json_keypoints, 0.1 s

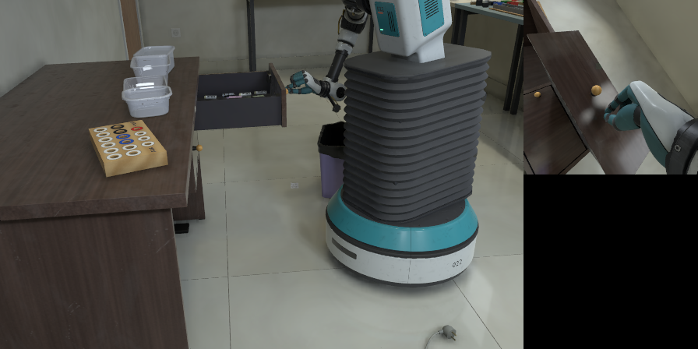R 262 -384 626, 88 -42 -21, 38 37 85, 0, tips 15 41 124, 18 52 126, 6 44 69, -10 41 61, -21 40 55. Base. Camera 1290 1174 1141, -45 -78 -42, -86 51 -3
{"arm": {"points": [155.8, -333.1, 650.6, 258.0, -387.3, 617.1, 265.5, -379.9, 634.1], "thumb": [14.7, 41.2, 124.0], "index": [17.5, 52.4, 125.8], "middle": [6.5, 44.1, 68.8], "ring": [-10.0, 40.8, 61.2], "little": [-21.4, 40.3, 55.2]}, "base": [0.0, 0.0, 0.000]}

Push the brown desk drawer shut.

{"arm": {"points": [158.4, -334.8, 650.4, 260.5, -389.1, 616.8, 268.1, -381.7, 633.8], "thumb": [14.9, 45.2, 122.7], "index": [18.1, 47.9, 124.4], "middle": [6.4, 44.0, 68.9], "ring": [-10.1, 40.8, 61.1], "little": [-21.1, 39.5, 55.0]}}
